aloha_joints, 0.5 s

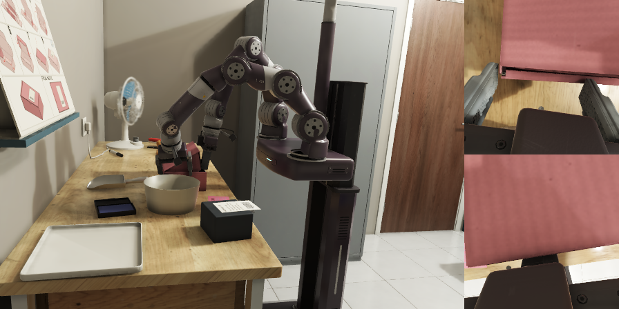R joints -26 13 28 115 -14 17 39, 368 -55 946, 15 0 -99, 0 -100 0, 0. L joints -10 37 29 72 38 54 -109, 479 4 936, -16 -48 -86, -99 8 14, 94. Torso joints 724. Base. Camera 565 1300 1281, -21 -96 -20, -98 21 6
[-0.170, 0.646, 0.513, 1.250, 0.671, 0.942, -1.903, 1.00, -0.456, 0.220, 0.488, 2.014, -0.236, 0.297, 0.675, 0.00, 0.724, 0.000, 0.000, 0.000]

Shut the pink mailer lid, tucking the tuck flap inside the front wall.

[-0.122, 0.637, 0.315, 1.401, 0.640, 0.986, -1.725, 0.99, -0.453, 0.211, 0.544, 1.976, -0.239, 0.291, 0.676, 0.00, 0.727, 0.000, 0.000, 0.000]
